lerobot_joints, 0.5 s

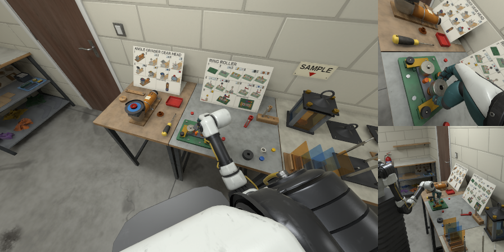R joints 4 11 112 8 -78 3, 455 -279 85, 0 -2 -100, 100 1 0, 42, tips 15 18 124, 24 74 125, 6 75 126, -10 43 55, -22 42 50. Torso joints 456. Base. Head -22 52. Camera 61 -32 701, 57 -23 -79, -38 -93 0
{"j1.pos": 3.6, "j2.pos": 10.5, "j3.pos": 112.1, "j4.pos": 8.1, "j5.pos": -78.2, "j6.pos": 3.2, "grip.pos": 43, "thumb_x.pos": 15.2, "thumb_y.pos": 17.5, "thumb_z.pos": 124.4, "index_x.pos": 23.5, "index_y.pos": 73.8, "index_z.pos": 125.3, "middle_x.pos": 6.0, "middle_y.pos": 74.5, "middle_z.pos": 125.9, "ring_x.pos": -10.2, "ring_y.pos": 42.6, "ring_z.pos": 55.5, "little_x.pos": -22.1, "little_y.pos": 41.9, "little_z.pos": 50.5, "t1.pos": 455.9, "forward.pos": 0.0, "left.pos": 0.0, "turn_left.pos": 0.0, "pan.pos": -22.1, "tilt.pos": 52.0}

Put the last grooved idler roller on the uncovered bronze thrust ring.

{"j1.pos": 3.0, "j2.pos": 10.1, "j3.pos": 110.5, "j4.pos": 7.7, "j5.pos": -75.9, "j6.pos": 2.8, "grip.pos": 28, "thumb_x.pos": 16.2, "thumb_y.pos": 41.4, "thumb_z.pos": 118.6, "index_x.pos": 22.2, "index_y.pos": 62.6, "index_z.pos": 123.1, "middle_x.pos": 6.6, "middle_y.pos": 61.5, "middle_z.pos": 122.4, "ring_x.pos": -10.6, "ring_y.pos": 42.0, "ring_z.pos": 55.8, "little_x.pos": -21.7, "little_y.pos": 41.9, "little_z.pos": 50.4, "t1.pos": 456.0, "forward.pos": 0.1, "left.pos": 0.0, "turn_left.pos": 0.0, "pan.pos": -22.0, "tilt.pos": 52.0}
